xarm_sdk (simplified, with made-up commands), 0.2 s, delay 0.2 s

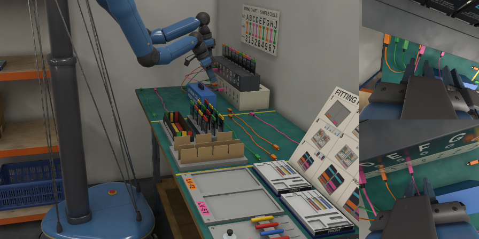R 607 -17 105, 41 -8 -91, -21 -98 -1, 24. L 640 106 168, 17 0 -98, -2 -100 0, 24. Base. Camera -253 -1786 622, 33 87 -35, 93 -36 -1
right.set_servo_cartesian([606.8, -16.7, 105.0, -179.6, -24.6, -12.4])
right.set_gripper_position(215)
left.set_servo_cartesian([640.5, 106.0, 168.3, -179.9, -10.0, -1.1])
left.set_gripper_position(215)
base.move(0.0, 0.0, 0.0)

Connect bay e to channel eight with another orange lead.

right.set_servo_cartesian([549.6, -92.5, 147.0, -180.2, -26.3, -24.5])
left.set_servo_cartesian([581.6, 111.5, 182.8, -180.3, -15.7, 12.1])
base.move(-0.2, 0.0, 0.0)
